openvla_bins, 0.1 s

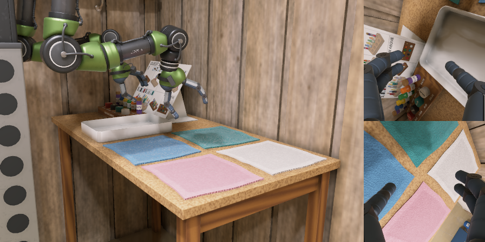R 26 -48 1162, 51 80 31, 86 -47 -19, 95, tips 0 -56 146, 12 56 147, -12 56 147. L -180 -124 1425, 54 61 58, -42 80 -43, 68, tips 0 43 145, 12 -42 146, -12 -42 146. Base. Camera 1167, 1 -97 -22

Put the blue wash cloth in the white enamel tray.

126 129 127 131 140 136 186 128 128 128 128 128 128 128 128 128 128 131 119 119 117 125 142 128 128 128 128 128 128 128 127 128 128 128 128
